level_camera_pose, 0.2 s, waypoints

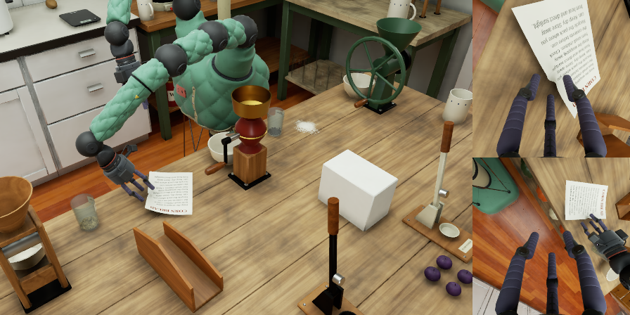R -329 745 1233, 24 94 -26, 60 -35 -72, 47. L -304 929 998, 52 85 9, 84 -53 14, 44. Camera 958, 0 62 78, 100 0 0
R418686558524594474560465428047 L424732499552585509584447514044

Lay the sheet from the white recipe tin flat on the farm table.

R428699552534586461556449435030 L425732500552585509584447514080
